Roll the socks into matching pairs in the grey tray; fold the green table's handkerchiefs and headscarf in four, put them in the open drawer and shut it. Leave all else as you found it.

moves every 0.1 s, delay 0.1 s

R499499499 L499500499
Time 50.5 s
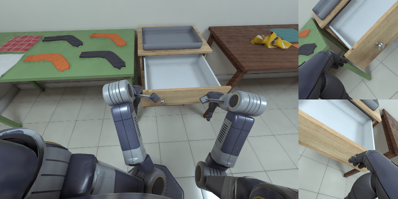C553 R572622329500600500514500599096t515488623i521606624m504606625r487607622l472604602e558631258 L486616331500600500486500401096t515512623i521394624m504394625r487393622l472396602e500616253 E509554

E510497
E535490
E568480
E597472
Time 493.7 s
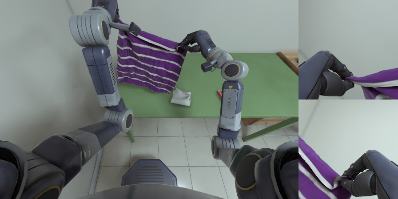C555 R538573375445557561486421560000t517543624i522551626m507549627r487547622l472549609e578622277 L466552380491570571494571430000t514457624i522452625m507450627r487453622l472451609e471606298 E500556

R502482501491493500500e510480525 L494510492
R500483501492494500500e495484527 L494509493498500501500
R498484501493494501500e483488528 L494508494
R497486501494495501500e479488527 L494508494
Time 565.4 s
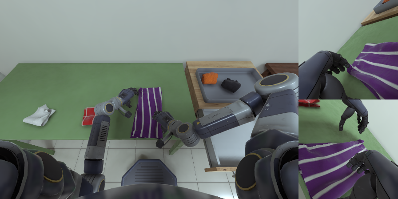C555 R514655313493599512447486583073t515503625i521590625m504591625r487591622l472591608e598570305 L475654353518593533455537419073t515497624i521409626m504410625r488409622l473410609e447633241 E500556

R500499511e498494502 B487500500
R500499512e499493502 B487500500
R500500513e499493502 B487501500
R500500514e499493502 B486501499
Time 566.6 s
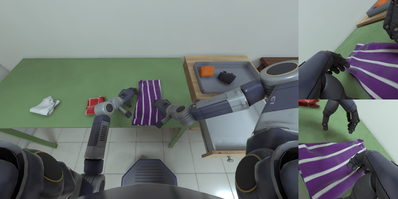C555 R514655333493599512447486583073t515503625i521590625m504591625r487591622l472591608e596561308 L475654353518593533455537419073t515497624i521409626m504410625r488409622l473410609e447633241 E500556

R501499514e498495502 B485500499
R501500515e497494503 B485500499
R500500515e495494504 B485501500
R499499514 B485501500
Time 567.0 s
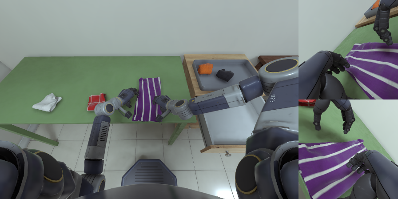C555 R515655340493599512447486583073t515503625i521590625m504591625r487591622l472591608e594559310 L475654353518593533455537419073t515497624i521409626m504410625r488409622l473410609e447633242 E500556

R499499513 B486500500
R500499512 B487500500
R501499511 B488501500
R500500511 B488501499
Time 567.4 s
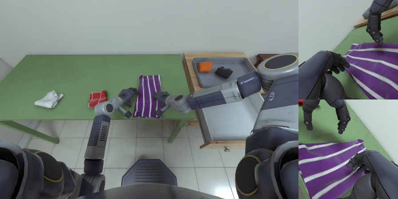C555 R515655346493599512447486583073t515503625i521590625m504591625r487591622l472591608e592557311 L475654353518593533455537419073t515497624i521409626m504410625r488409622l473410609e447633242 E500556

R499500510 B489500499
R500499508 B491500500
R500499506 B492500500
R500500506 B493500500
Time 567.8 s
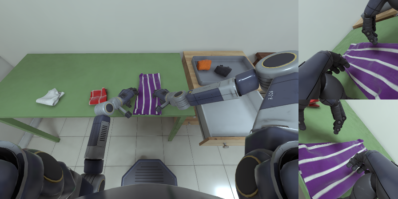C555 R515655351493599512447486583073t515503625i521590625m504591625r487591622l472591608e591557312 L475654353518593533455537419073t515497624i521409626m504410625r488409622l473410609e447633242 E500556

R500500505 B494500500
R500499504 B496500500
R500499503 B497500500
B498500500
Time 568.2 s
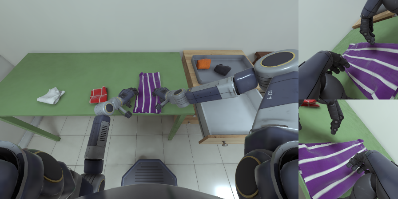C555 R514655354493599512447486583073t515503625i521590625m504591625r487591622l472591608e590556312 L475654353518593533455537419073t515497624i521409626m504410625r488409622l473410609e447633242 E500556

hold
hold
hold
Re503507498
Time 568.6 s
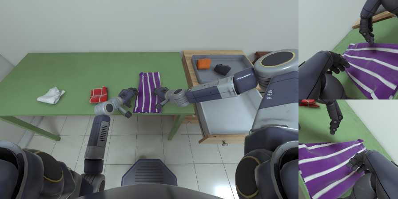C555 R515655354493599512447486583073t515503625i521590625m504591625r487591622l472591608e590556312 L475654353518593533455537419073t515497624i521409626m504410625r488409622l473410609e447633242 E500556

Re511518493
Re516525489
Re517530486
Re516532484
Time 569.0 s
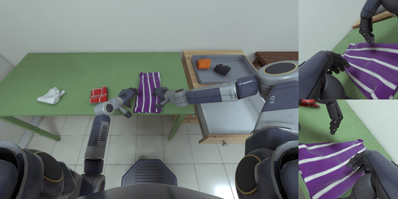C555 R515655354493599512447486583073t515503625i521590625m504591625r487591622l472591608e594562309 L475654353518593533455537419073t515497624i521409626m504410625r488409622l473410609e447633241 E500556

Re513533483
Re511533482
Re508536480
Re505539478
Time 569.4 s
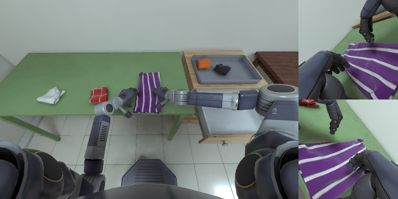C555 R514655354493599512447486583073t515503625i521590625m504591625r487591622l472591608e601577302 L475654353518593533455537419073t515497624i521409626m504410625r488409622l473410609e447633241 E500556

Re501539477
Re497540475
Re492540474
Re488540474
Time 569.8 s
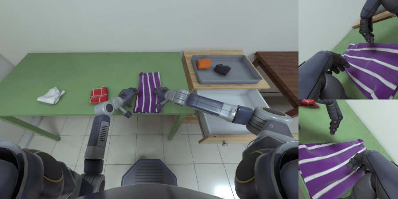C555 R514655354492599511447486583073t515503625i521590625m504591625r487591622l472591608e602594291 L475654353518593533454537419073t515497624i521409626m504410625r488409622l473410609e447633242 E500556

Re483539474
Re479537474
R500499500e475534474
Re471531476
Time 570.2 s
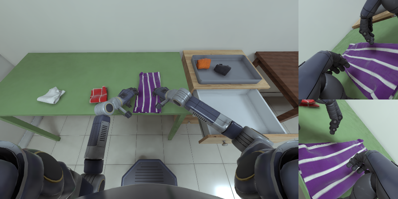C555 R514655354492599511447486583073t515503625i521590625m504591625r487591622l472591608e595612279 L475654353518593533455537419073t515497624i521409626m504410625r488409622l473410609e447633242 E500556

Re468528477
Re467524479
Re468519482
Re477512489
